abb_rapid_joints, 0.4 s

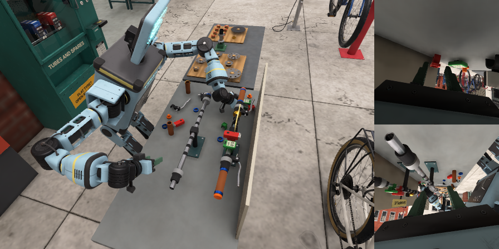R joints 101 105 -71 107 -33 78 81, 357 -432 229, 17 79 -59, -97 2 -26, 52. L joints 127 17 -129 87 -134 71 -59, 675 200 52, 69 40 -61, -50 87 0, 41. Torso joints 390. Base. Camera 696 -886 987, -25 65 -72, 95 30 -6
T_ROB_R: MoveAbsJ [100.7,105.1,-71.2,107.2,-32.6,78.2,80.9], vmax, fine, tool0;
T_ROB_R: g_MoveTo 51.9;
T_ROB_L: MoveAbsJ [127.1,17.5,-129.3,87.4,-134.3,71.2,-59.0], vmax, fine, tool0;
T_ROB_L: g_MoveTo 40.5;
Set_torso [389.7];
Set_base [0.0,0.0,0.0];

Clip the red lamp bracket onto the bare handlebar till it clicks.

T_ROB_R: MoveAbsJ [100.7,105.1,-71.2,107.2,-32.6,78.2,81.0], vmax, fine, tool0;
T_ROB_L: MoveAbsJ [126.2,18.1,-129.4,83.4,-134.1,67.5,-61.9], vmax, fine, tool0;
Set_base [0.1,0.0,0.0];
